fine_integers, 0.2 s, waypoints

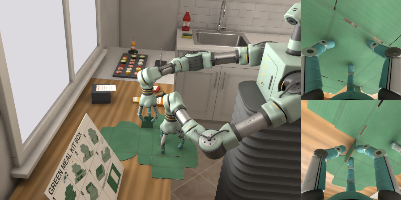R 603 -103 937, -8 -1 -100, -4 100 0, 31, tips 0 -23 146, 20 12 147, -20 11 147. L 495 57 897, 0 1 -100, 48 88 1, 85, tips 0 50 147, 44 -26 146, -44 -25 146. Base. Camera 535 1204 1765, 4 -88 -48, -100 -8 5
60316,-10298,93744,563,-30582,58,3057,0,-2301,14634,2018,1177,14668,-2048,1146,14657,49450,5717,89746,7824,30413,105,8483,0,5028,14683,4370,-2570,14638,-4350,-2520,14631,0,0,0

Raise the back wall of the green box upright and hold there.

60611,-10368,93555,541,-30561,62,3084,0,-2400,14678,2002,1181,14672,-2053,1162,14652,49338,5920,87450,7700,30603,824,9439,0,5097,14688,3578,-2455,14744,-6244,-3409,14728,18,2,-2
